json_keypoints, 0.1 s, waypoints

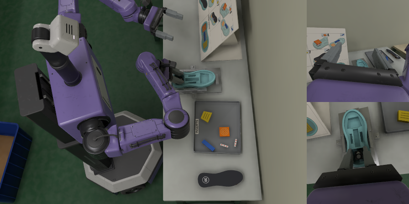R 450 28 848, 61 -19 -77, -29 -96 0, 32. L 483 143 1077, 76 -65 -11, -65 -76 -4, 94. Base. Camera 315 -665 2267, -1 40 -92, 95 -28 -13
{"right": {"points": [377.0, 50.9, 940.0, 458.0, 53.0, 847.7, 442.9, 3.3, 847.9]}, "left": {"points": [392.6, 220.2, 1090.2, 446.0, 99.6, 1074.8, 520.5, 185.8, 1079.8]}, "base": [0.0, 0.0, 0.000]}

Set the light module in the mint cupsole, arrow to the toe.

{"right": {"points": [377.3, 50.7, 940.6, 457.7, 50.1, 848.4, 443.8, 5.3, 848.5]}, "left": {"points": [392.4, 219.8, 1090.5, 445.9, 99.2, 1075.1, 520.3, 185.4, 1080.1]}, "base": [0.1, 0.0, 0.000]}
